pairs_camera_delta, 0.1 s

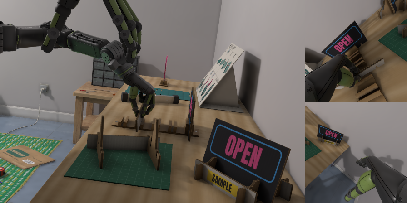R -91 -76 582, -11 97 22, 99 10 8, 96, tips 15 -12 123, 21 106 124, 4 106 125, -13 107 122, -28 104 102. L -39 40 1355, -6 97 23, -100 -8 6, 1, tips 15 -36 124, 24 -52 126, 6 -53 124, -10 -40 63, -21 -40 57. Base. Camera 392, 11 -97 -22

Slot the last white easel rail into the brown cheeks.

R: position x=-1 y=-1 z=+0 rotation rx=+0.0 ry=+0.0 rz=-0.1 | L: position x=+3 y=-30 z=-21 rotation rx=-0.4 ry=+2.9 rz=+0.7 grip=-1 thumb thumb_x=+2 thumb_y=-16 thumb_z=-6 index index_x=-2 index_y=+7 index_z=-3 middle middle_x=+0 middle_y=+2 middle_z=-1 ring ring_x=+0 ring_y=+0 ring_z=-2 little little_x=+0 little_y=+0 little_z=-2 | base forward=+0 left=+0 turn_left=+0.0
